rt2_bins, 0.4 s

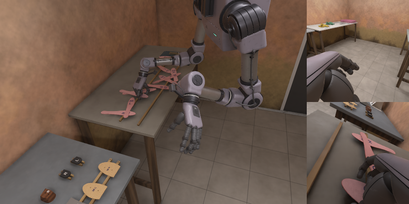R 421 -260 808, -13 5 -99, 73 68 -6, 31, tips 15 14 109, 24 78 111, 5 43 74, -11 40 66, -27 38 59. L 328 399 1053, 58 21 -79, 27 -96 -5, 96, tips 15 12 123, 26 -105 124, 5 -106 125, -16 -106 122, -40 -102 103. Base. Camera 427 948 1628, -4 -81 -58, -99 12 -9

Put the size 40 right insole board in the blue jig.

0 128 128 128 128 128 128 197 128 134 127 127 122 127 128 128 128 128 128 128 128 128 128 128 128 128 128 128 128 0 128 128 128 128 128 128 128 128 128 128 128 128 128 128 128 128 128 128
